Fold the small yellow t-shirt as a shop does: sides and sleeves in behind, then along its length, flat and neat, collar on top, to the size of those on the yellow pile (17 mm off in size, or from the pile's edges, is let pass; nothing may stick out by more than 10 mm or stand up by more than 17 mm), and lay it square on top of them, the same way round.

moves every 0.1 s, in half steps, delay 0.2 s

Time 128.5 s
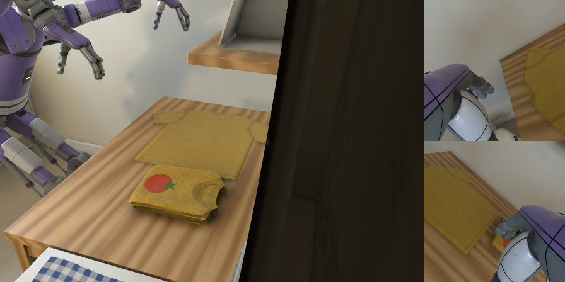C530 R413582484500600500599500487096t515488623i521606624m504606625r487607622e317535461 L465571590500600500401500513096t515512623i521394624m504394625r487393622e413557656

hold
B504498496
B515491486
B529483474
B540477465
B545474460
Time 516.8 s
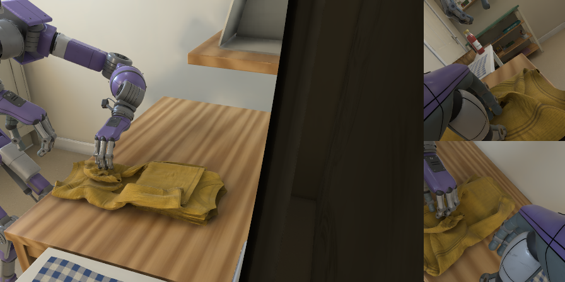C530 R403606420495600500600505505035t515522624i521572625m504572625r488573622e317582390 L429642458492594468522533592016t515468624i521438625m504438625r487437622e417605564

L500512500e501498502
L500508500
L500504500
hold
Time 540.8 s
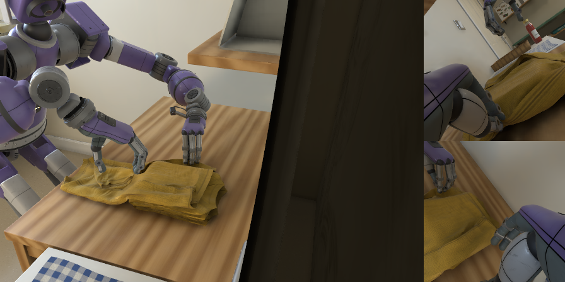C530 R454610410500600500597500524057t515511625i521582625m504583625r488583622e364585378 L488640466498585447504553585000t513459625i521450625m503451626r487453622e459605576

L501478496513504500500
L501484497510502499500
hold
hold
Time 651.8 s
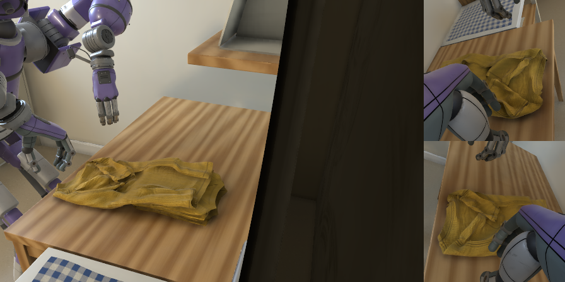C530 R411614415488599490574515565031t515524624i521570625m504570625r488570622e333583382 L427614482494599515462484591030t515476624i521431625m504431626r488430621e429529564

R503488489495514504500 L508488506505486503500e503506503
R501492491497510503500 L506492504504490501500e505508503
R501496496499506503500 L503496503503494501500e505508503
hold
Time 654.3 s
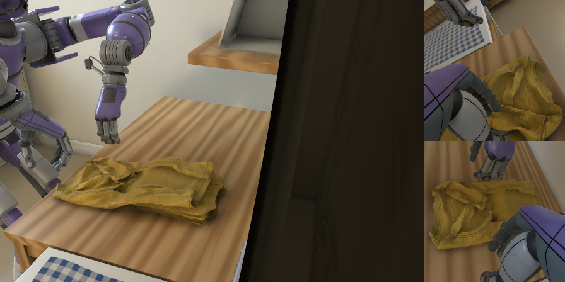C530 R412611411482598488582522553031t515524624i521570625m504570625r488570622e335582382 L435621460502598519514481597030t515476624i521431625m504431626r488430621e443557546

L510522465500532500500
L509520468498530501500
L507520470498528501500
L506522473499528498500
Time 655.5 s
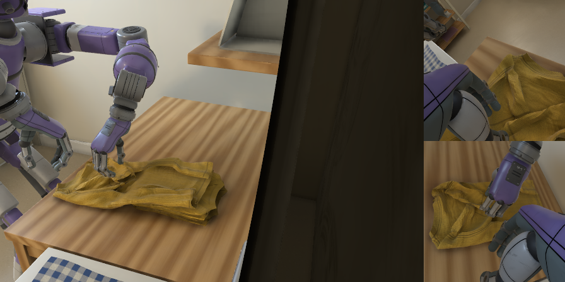C530 R412611411482598488582522553031t515524624i521570625m504570625r488570622e335582382 L439635444511598514563482576030t515476624i521431625m504431626r488430621e442574525

L497528499500506500500e498510492
L497526499500506500500
L497520499500504500500
L499512498500502500500
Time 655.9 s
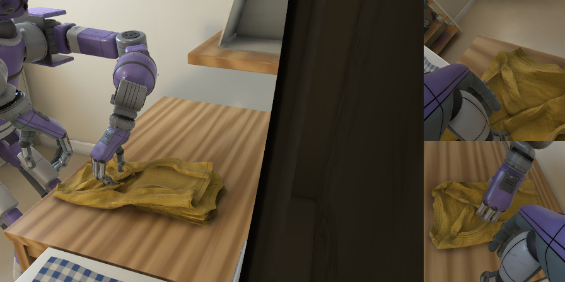C530 R412611411482598488582522553031t515524624i521570625m504570625r488570622e335582382 L439641444512598513567482572030t515476624i521431625m504431626r488430621e441577524

L500506500500502500500
hold
L500500500
hold
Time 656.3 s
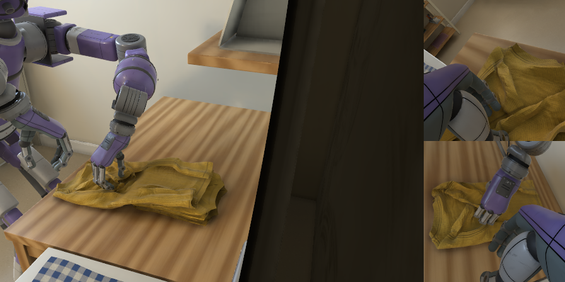C530 R412611411482598488582522553031t515524624i521570625m504570625r488570622e335582382 L439644444513598513569482570030t515476624i521431625m504431626r488430621e441578523

Lt500497500i500503500m500503500r500503500
L499500503501500497500t500495500i500505500m500506500r500505500
L499500504505500496500i500505500
L500500506506500494500t500496500i500506500m500506500r500505500
L500500506506500494500t500496500i500506500m500506500r500505500
L500500506504500494500t500496500i500506500m500506500r500505500
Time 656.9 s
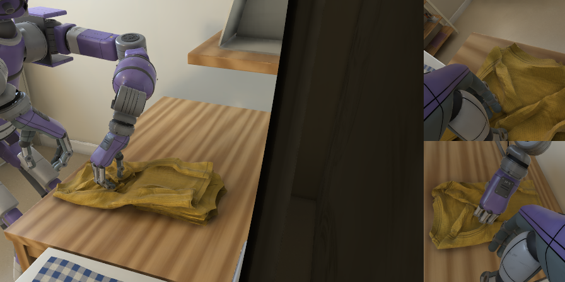C530 R412611411482598488582522553031t515524624i521570625m504570625r488570622e335582382 L439643444514598515569479570021t515472624i521435626m504436626r488435621e441577523

L499502504504500494500t500496500i500506500m500506500r500505500
L501502504508500493500t500496500i500506500m500506500r500505500
L503500503511500490500t500496500i500506500m500506500r500505500
L503500503513500487500t500496500i500506500m500506500r500505500
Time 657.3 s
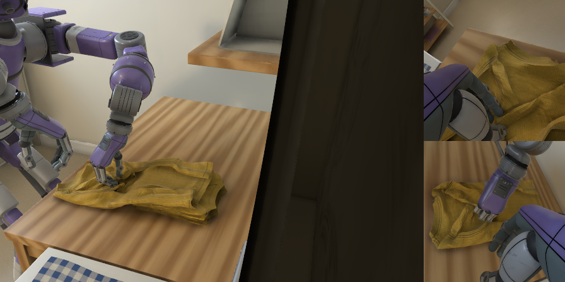C530 R412611411482598488582522553031t515524624i521570625m504570625r488570622e335582382 L439644446519596519567473569009t515467624i521443626m504443626r488441622e441575522

L501502502514500485500t500495500i500506499m500506499r500505500
L500502500517500482500t500495500i500507498m500506499r500505500
L499502498517500482500t500494500r500505500e481476462
L500500500511500490500t500493500r500505500
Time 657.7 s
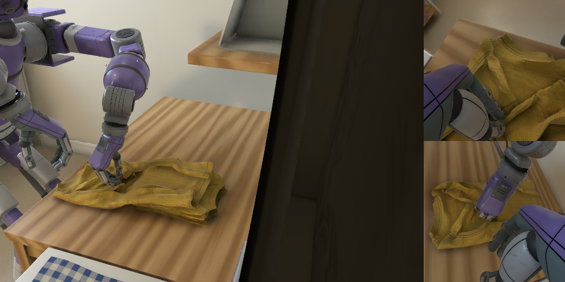C530 R412611411482598488582522553031t515524624i521570625m504570625r488570622e335582382 L439644447528591529564460565000t515464625i521449626m504450626r488447622e438572516

Lt500490497i499506498m501503499r500504500
Lt502475489i498514494m501508496
Lt504463480i497523489m502512493
L499500498t505459478i497524488m501512493
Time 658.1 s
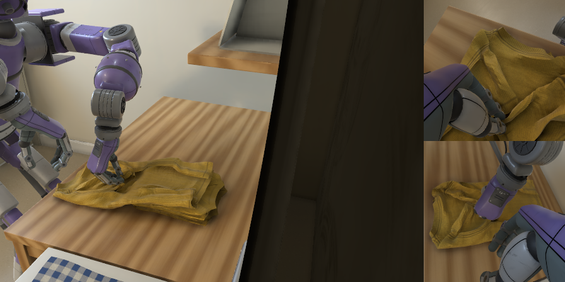C530 R412611411482598488582522553031t515524624i521570625m504570625r488570622e335582382 L440644447534587535561451562000t515462626i522449626m504452626r487452622e437570513

hold
Lm502510494
hold
hold
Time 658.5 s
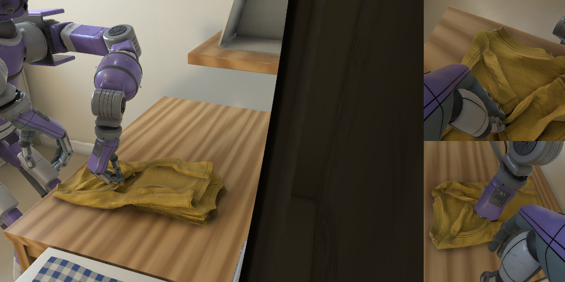C530 R412611411482598488582522553031t515524624i521570625m504570625r488570622e335582382 L440644447534587535561451562000t516461625i521449626m505454625r487453622e437570513

hold
L501496502498500501500
L499488504495500504500
L499478509492500507500
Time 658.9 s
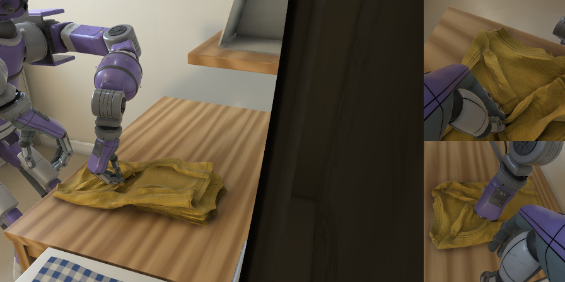C530 R412611411482598488582522553031t515524624i521570625m504570625r488570622e335582382 L440643447534588535561452562000t515461625i521449626m504454625r487453622e437570513

L500472513490500509500
L501466516489500512500
L500466519489500512500
L500466519489500512500
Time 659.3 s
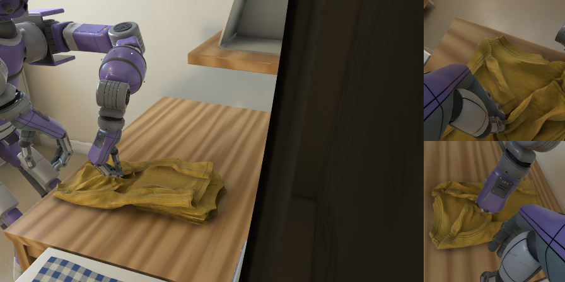C530 R412611411482598488582522553031t515524624i521570625m504570625r488570622e335582382 L439638449528592528564460566000t515461625i521449626m504454625r487453622e440568521

L498470520489500512500
L497474522489498512500
L497476524491496511500
L497476528490494509500e509490548
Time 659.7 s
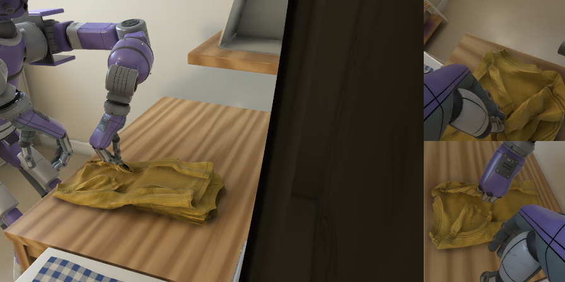C530 R412611411482598488582522553031t515524624i521570625m504570625r488570622e335582382 L439631453520596520567472569000t515461625i521449626m504454625r487453622e443568530

L497476530490490509500
L496476535490488509500
L495478535490488509500
L495480537490488509500
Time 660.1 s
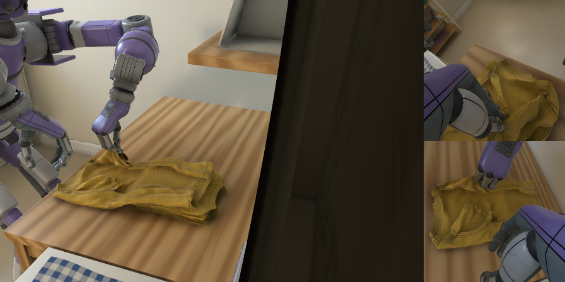C530 R412611411482598488582522553031t515524624i521570625m504570625r488570622e335582382 L437626459512598513564482575000t515461625i521449626m504454625r488453622e445566542

L497484537490488509500
L499490536490488509500
L501494535490488507500
L503498537490490507500i497525487e494506559
